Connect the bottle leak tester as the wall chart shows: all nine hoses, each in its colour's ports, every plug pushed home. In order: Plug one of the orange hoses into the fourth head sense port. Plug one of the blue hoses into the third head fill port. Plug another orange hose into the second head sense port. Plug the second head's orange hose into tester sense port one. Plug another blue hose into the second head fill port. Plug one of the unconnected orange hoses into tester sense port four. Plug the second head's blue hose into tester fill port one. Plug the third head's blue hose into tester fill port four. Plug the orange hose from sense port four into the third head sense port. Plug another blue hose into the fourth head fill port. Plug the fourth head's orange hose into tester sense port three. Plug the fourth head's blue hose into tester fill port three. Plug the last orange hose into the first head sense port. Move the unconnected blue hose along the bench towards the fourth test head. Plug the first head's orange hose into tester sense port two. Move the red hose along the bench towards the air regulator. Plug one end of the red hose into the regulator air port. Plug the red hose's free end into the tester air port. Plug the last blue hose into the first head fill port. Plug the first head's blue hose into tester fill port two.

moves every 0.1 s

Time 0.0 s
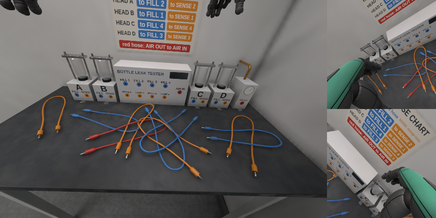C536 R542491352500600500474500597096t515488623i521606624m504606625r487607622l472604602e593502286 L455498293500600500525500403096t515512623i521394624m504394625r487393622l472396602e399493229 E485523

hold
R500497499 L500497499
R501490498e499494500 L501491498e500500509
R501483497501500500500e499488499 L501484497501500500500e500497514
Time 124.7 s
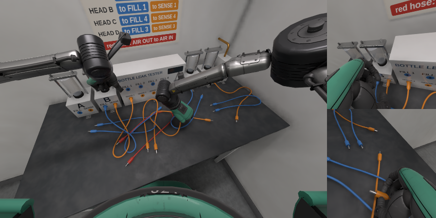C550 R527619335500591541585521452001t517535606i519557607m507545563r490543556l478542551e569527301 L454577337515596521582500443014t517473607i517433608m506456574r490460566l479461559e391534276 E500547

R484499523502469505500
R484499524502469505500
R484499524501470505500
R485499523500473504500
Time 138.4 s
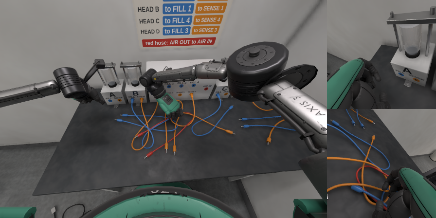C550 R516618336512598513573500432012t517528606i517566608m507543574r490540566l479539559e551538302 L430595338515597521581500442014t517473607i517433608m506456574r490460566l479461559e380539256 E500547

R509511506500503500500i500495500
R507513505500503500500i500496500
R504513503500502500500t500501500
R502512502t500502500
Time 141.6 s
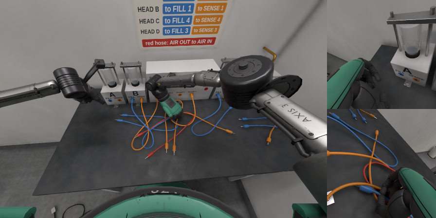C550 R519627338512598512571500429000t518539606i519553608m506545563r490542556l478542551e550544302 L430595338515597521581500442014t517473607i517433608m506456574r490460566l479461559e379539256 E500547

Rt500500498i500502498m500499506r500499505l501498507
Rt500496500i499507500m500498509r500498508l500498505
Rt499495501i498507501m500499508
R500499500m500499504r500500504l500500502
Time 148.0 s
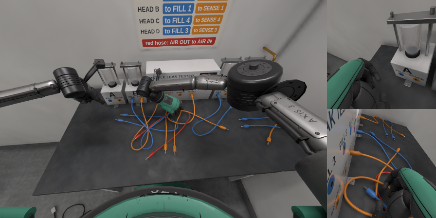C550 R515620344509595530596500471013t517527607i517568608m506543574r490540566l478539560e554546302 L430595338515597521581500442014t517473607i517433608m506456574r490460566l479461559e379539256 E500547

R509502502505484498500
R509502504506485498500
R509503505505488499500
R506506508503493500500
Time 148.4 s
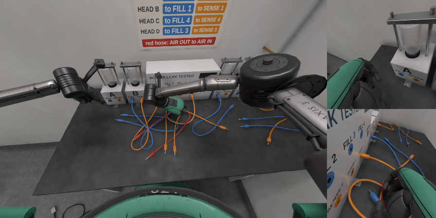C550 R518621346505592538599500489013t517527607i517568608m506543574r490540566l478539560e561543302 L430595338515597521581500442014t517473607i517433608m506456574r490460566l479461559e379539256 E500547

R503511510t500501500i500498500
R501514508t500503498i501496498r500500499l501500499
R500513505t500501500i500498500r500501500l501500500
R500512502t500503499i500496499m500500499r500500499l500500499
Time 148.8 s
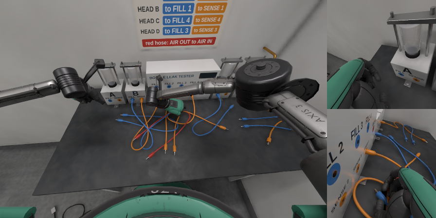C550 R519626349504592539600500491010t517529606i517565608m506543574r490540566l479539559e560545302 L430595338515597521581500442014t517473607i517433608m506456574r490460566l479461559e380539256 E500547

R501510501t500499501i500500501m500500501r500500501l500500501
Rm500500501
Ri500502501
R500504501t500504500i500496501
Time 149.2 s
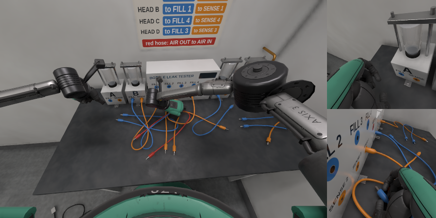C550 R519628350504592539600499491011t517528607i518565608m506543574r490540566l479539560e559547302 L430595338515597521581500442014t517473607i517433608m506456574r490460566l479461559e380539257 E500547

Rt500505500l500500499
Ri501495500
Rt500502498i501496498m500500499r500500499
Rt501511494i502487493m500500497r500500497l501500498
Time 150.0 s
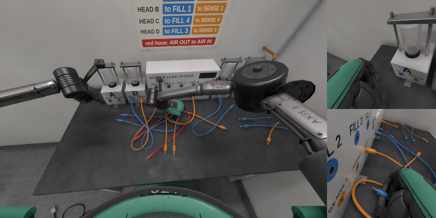C550 R519628350504592539600499491000t518537604i518560606m507543569r490540562l479539556e559547302 L430595338515597521581500442014t517473607i517433608m506456574r490460566l479461559e379539256 E500547

Rt503519489m500500497r500500497l500501498
Ri505479487m500500497r500500497l500500498
hold
R499500501t503519488i505478486m500500497r500501497l500501498
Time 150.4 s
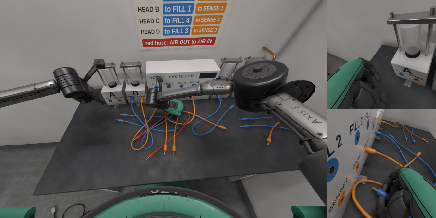C550 R519628350504592539600499491000t518538604i518560607m507543566r490540559l479539553e559547302 L430595338515597521581500442014t517473607i517433608m506456574r490460566l479461559e379539256 E500547

R498492501
R496482500500499501500
R492473497499498503500m500501499r500501499l500501499
R487468493498496507500
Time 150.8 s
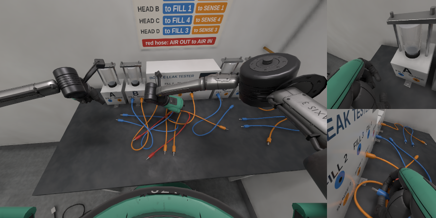C550 R517619348500592538600503493000t518537604i518560607m507544563r490541557l478541551e561542302 L430595338515597521581500442014t517473607i517433608m506456574r490460566l479461559e380539256 E500547

R479465489497493511500
R472467487496490513500m500501499r499501499
R468472487495489514500
R468477491494490514500
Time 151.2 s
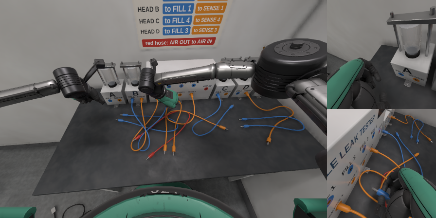C550 R506607344481593532598519505000t518537604i518560607m507545563r490542556l478541551e566535302 L430595338515597521581500442014t517473607i517433608m506456574r490460566l479461559e379539256 E500547

R470483497494491512500
R475488504495492510500
R483494511497494506500
R491497514499497504500
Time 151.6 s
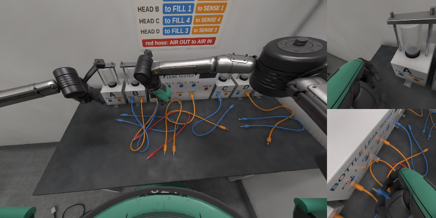C550 R494602345464591523593533514000t518538604i518560607m507545562r489542556l478541551e565534302 L430595338515597521581500442014t517473607i517433608m506456574r490460566l479461559e379539256 E500547

hold
hold
R500500500
hold
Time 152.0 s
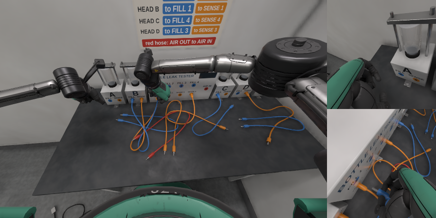C550 R493602347463590522593535514000t518538604i518560607m507545562r489542556l478541551e565534302 L430595338515597521581500442014t517473607i517433608m506456574r490460566l479461559e379539256 E500547

hold
hold
hold
hold
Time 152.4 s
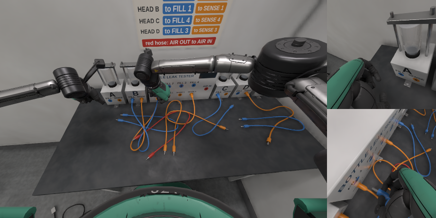C550 R493602347463590522593535514000t518538604i518560607m507545562r489542556l478541551e565535302 L430595338515597521581500442014t517473607i517433608m506456574r490460566l479461559e379539256 E500547

hold
hold
hold
hold
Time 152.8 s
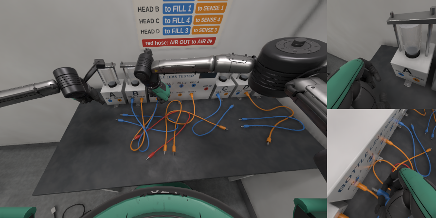C550 R493602347463590522593535514000t518538604i518560607m507545562r489542556l478541551e565535302 L430595338515597521581500442014t517473607i517433608m506456574r490460566l479461559e379539256 E500547

hold
hold
R499499506502499500500
R498499511504499500500
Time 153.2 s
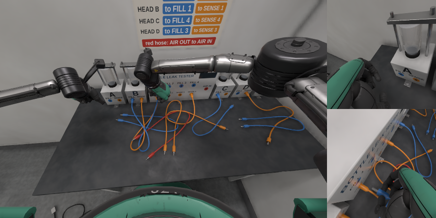C550 R493601349463590524593534516000t518538604i518560607m507545562r489542556l478541551e564535302 L430595338515597521581500442014t517473607i517433608m506456574r490460566l479461559e379539256 E500547

R498499512504499500500
R499499512504499500500
R499499510504499500500
R499500506
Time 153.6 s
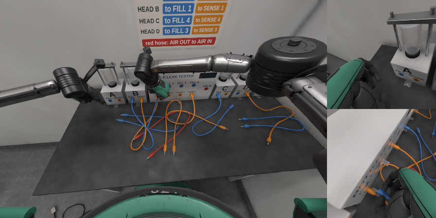C550 R492601353462588528592533519000t518538604i518560607m507545562r489542556l478541551e563534302 L430595338515597521581500442014t517473607i517433608m506456574r490460566l479461559e379539256 E500547

R499500503502500501500
hold
R500499500500500500500
hold
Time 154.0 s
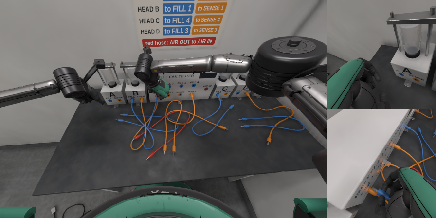C550 R492601354462588529592534519000t518538604i518560607m507545562r489542556l478541551e563534302 L430595338515597521581500442014t517473607i517433608m506456574r490460566l479461559e379539256 E500547

hold
hold
R500501503503500500500
R499502507506500500500
R499502507505501501500
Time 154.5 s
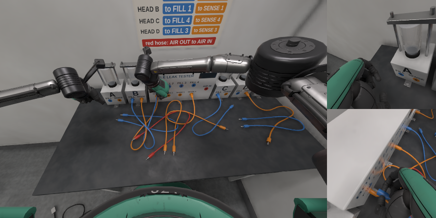C550 R492602355462586533592533521000t518538604i518560607m507545562r489542556l478541551e563535303 L430595338515597521581500442014t517473607i517433608m506456574r490460566l479461559e379539256 E500547

R499501506503501501500
R500500506
R500500504
hold
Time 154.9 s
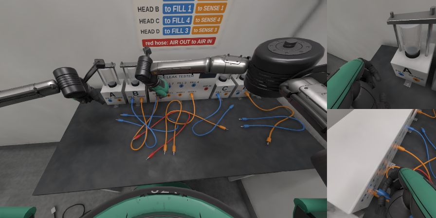C550 R492602358461585535592533521000t517538604i518560607m507545562r489542556l478541551e562535303 L430595338515597521581500442014t517473607i517433608m506456574r490460566l479461559e379539256 E500547

hold
hold
R500500504
R500499506
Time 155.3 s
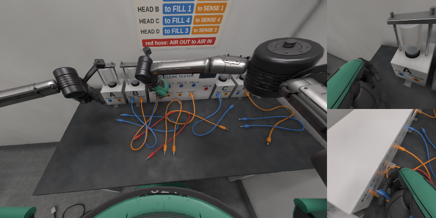C550 R492602358461585536592533521000t517538604i518560607m507545562r489542556l478541551e562535303 L430595338515597521581500442014t517473607i517433608m506456574r490460566l479461559e379539256 E500547

R499499507
R498500507
R498500507
R498499508
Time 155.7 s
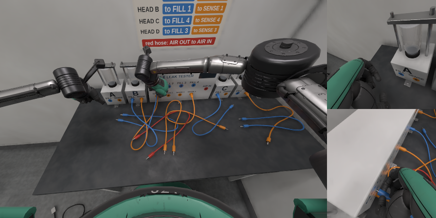C550 R491602360462585535592533520000t516538604i518560607m507545562r489542556l478541551e560535303 L430595338515597521581500442014t517473607i517433608m506456574r490460566l479461559e379539257 E500547

R497499509
R497499510
hold
R497500507
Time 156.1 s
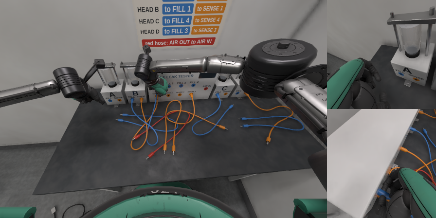C550 R491602361462585536592533520000t516538603i518560607m507545562r489542556l478541551e559536303 L429595338515597521581500442014t517473607i517433608m506456574r490460566l479461559e379539257 E500547

hold
R498499506
R499499504
R500500500
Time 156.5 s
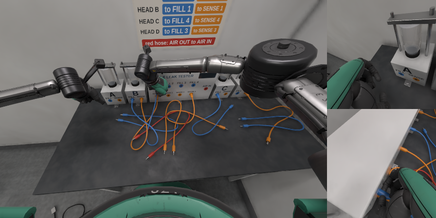C550 R491602361462585536592533520000t517538604i518560607m507545562r489542556l478541551e560535303 L429595338515597521581500442014t517473607i517433608m506456574r490460566l479461559e379539257 E500547

R500500498
R500500496
hold
R500500497
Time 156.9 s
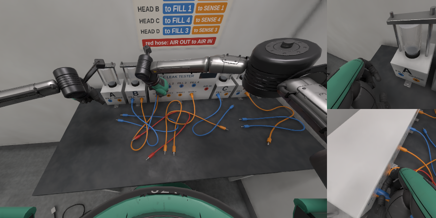C550 R491602360461585536592533520000t518538604i518560607m507545562r489542556l478541551e561535302 L430595338515597521581500442014t517473607i517433608m506456574r490460566l479461559e379539256 E500547

hold
hold
R500500499t502510495i503488494
R500500500t499500500i500499500
Rt500499500i499500500
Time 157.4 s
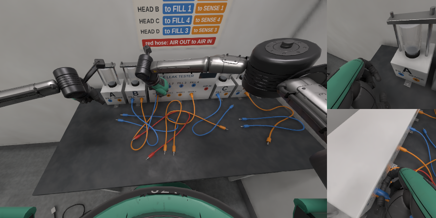C550 R491602360461585535592533520002t518536605i519561608m507545562r489542556l478541551e561535303 L430595338515597521581500442014t517473607i517433608m506456574r490460566l479461559e379539256 E500547

R500499499t499499500i498501499
R503494494t500499500i499501499
R508489488t500497501i500502499
R518487484t499493501i499505500m500499504r500500503l500499501
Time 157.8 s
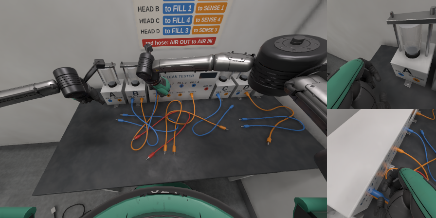C550 R494599356461585535592533521006t518533605i518563607m507545563r490542556l478541551e564534302 L430595338515597521581500442014t517473607i517433608m506456574r490460566l479461559e380539256 E500547

R528490482m500498507r500499504l501498505
R539494483t500496501m500498507r500498507l500499504
R547498484500501499500t500498501m500500506
R554500486500507497500m500500505r500501503l500500502
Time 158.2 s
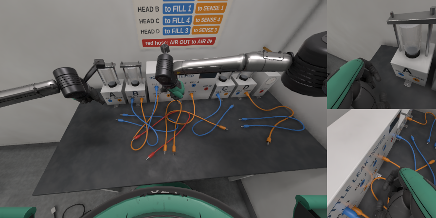C550 R511597350463585537593532519013t517528606i517567608m507543572r490540563l478540556e580531299 L430595338515597521581500442014t517473607i517433608m506456574r490460566l479461559e379539256 E500547

R557502489500513495500r500500502
R558504492500517494500r500500502l501500502
R559506495500520492500
R559508497500522491500r500500501l500500502
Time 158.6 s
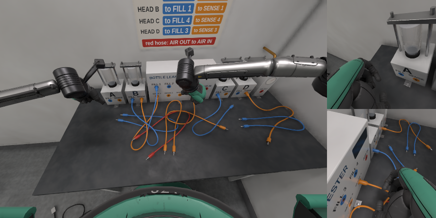C550 R537599347481588545597523495013t517527607i517567608m507543574r490540565l478540558e593530294 L430595338515597521581500442014t517473607i517433608m506456574r490460566l479461559e379539256 E500547

R558510498499523491500l500500501
R558512500498524492500
R558513501497524492500l501499501
R557514501497522492500e506504496
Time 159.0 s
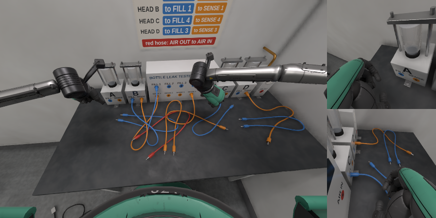C550 R559603347504589545593513465013t517527607i517567608m507543574r490540566l478540559e599533290 L430595338515597521581500442014t517473607i517433608m506456574r490460566l479461559e379539256 E500547

R555516501497521492500
R550517502497518493500
R545519502497515495500
R539519502498511497500
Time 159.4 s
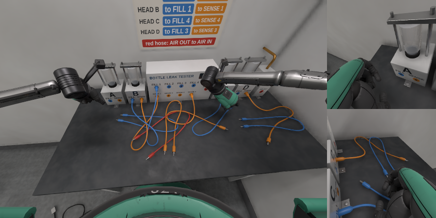C550 R584612348525590536580502440013t517527607i517567608m507543574r490540566l479539560e601536289 L430596338515597521581500442014t517473607i517433608m506456574r490460566l479461559e379539256 E500547

R533520500498508498500
R525519499
R518516499500501499500
R510509499
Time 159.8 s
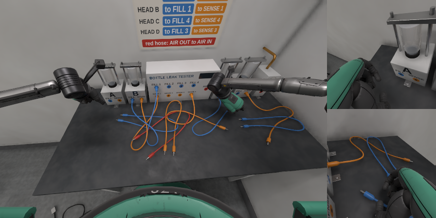C550 R594620348528590533576500435013t517527607i517567608m507543574r490540566l479539560e603540287 L430596338515597521581500442014t517473607i517433608m506456574r490460566l479461559e379539256 E500547

R504503499
R500500500
hold
R500500501
R504503505
R508507509
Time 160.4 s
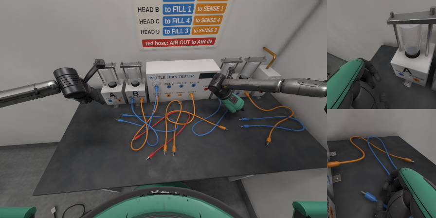C550 R595620348528590533577500436013t517527607i517567608m507543574r490540566l479539560e603540287 L430596338515597521581500442014t517473607i517433608m506456574r490460566l479461559e379539256 E500547

R509510510
R508513508
R505514505
R503512503501500500500
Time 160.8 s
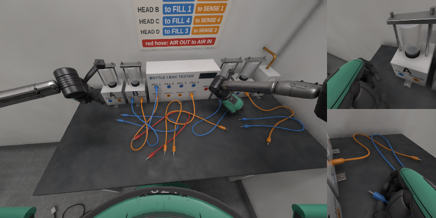C550 R598626352528590533576500436013t517527607i517567608m507543574r490540566l479539560e600543289 L430596338515597521581500442014t517473607i517433608m506456574r490460566l479461559e379539256 E500547

R502510502
R502509501
hold
R500503500
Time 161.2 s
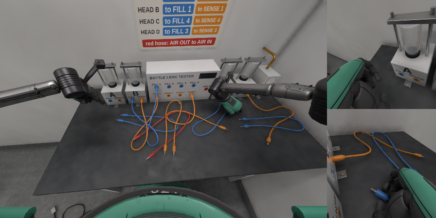C550 R599629353528590534577500436013t517527606i517567607m507543574r490540566l479539560e600545289 L430596338515597521581500442014t517473607i517433608m506456574r490460566l479461559e380539256 E500547

Rt500504500i501495500
hold
hold
Rt499502501i500496501
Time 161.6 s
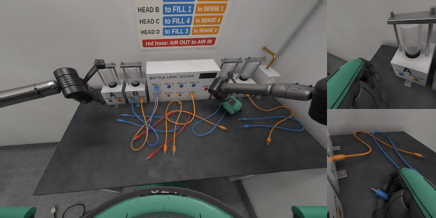C550 R599629353528590534577500436007t518531606i518563607m507543574r490540566l479539560e600545289 L430596338515597521581500442014t517473607i517433608m506456574r490460566l479461559e380539256 E500547

Ri500496501
Rt499502501i500496501
Rt499503500i500495500
Rt499500500i500499500
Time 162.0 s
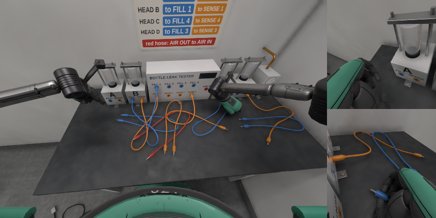C550 R599629353528590534576500436004t518532607i518559608m507543574r490540566l479539560e600545289 L430596338515597521581500442014t517473607i517433608m506456574r490460566l479461559e380539256 E500547

Rt501508496i502492495m500500499r500500499l500500499
Rt502517491i504485490m500500497r500500497l501500497
Rt502523487i504480486
Rt502521488m500500497r500500497l501501497
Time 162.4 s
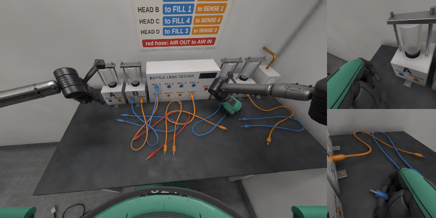C550 R599629353528590534576500436000t518535605i519557606m507543571r490540563l479539557e600545289 L430596338515597521581500442014t517473607i517433608m506456574r490460566l479461559e380539256 E500547

Rt503522488i505480487m500500497r500500497
Rt503521488m500500497l500500498
Rm500500497r500500497l500500498
hold
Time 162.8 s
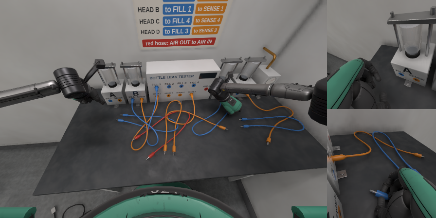C550 R599629353528590534576500436000t518535605i519557607m507543567r490540560l479540554e599545289 L430596338515597521581500442014t517473607i517433608m506456574r490460566l479461559e380539256 E500547

Rm500500497r500501497l500501498
R500498499
R498490499
R494480499500499501500t503519489m500501498r500501498l500501498
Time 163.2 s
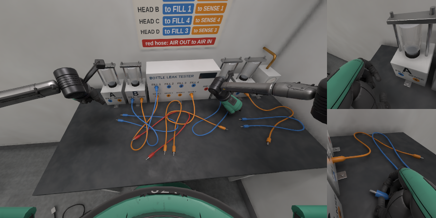C550 R599628352528590534577500436000t518535605i518557607m507543565r490541558l478541552e600544289 L430596338515597521581500442014t517473607i517433608m506456574r490460566l479461559e379539256 E500547

R486473497500497502500t502515492i503484490m500501498
R477471494501493503500t502511494i503488493m500501498r500501498l500501498
R467472492501487506500t502510495i502489494m500501498r500501499l500501499
R459474491500482509500t502513493i503487492m500501499r500502499
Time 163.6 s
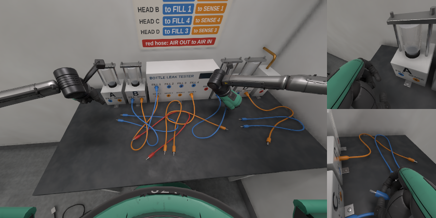C550 R587615350516591538585507448001t518535606i518557608m507545562r490542555l478542550e604538286 L430596338515597521581500442014t517473607i517433608m506456574r490460566l479461559e380539256 E500547

R453476490500479511500t502515492i503484490
R450479490499477512500t503517490i504483488m500500501r499501500l500500501
R449482491498477512500t503519489i504481487e503488497
R452485493498478511500t503521487i504479485
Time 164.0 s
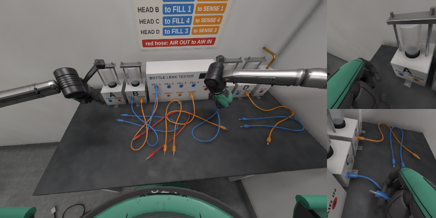C550 R564606346488592537595521478001t518535605i519557607m507545563r489543555l478542551e608533283 L430596338515597521581500442014t517473607i517433608m506456574r490460566l479461559e379539256 E500547

R456488496497479510500
R461491500497482509500
R466493504497485507500t503520488i504481486
R473496508497488505500t503516492i503484490m500500499l501500499
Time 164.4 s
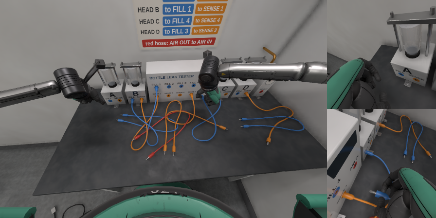C550 R547602346469591528595532501001t517535606i519557607m507545563r489544555l477542551e606531285 L430596338515597521581500442014t517473607i517433608m506456574r490460566l479461559e379539256 E500547

R482498513498493504500t503511494i502488493m500501498r500501499
R490499512499496502500t503509495i502490494m500500499r500500499
R496499506
Rm500500501l500500501
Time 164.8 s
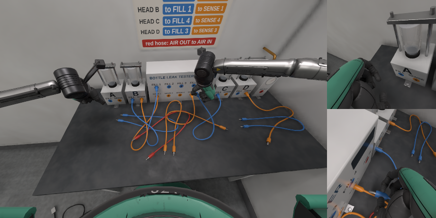C550 R543602350466591525594534505002t518535606i520557608m507545561r490543555l478542550e603531288 L430596338515597521581500442014t517473607i517433608m506456574r490460566l479461559e380539256 E500547

hold
hold
hold
hold
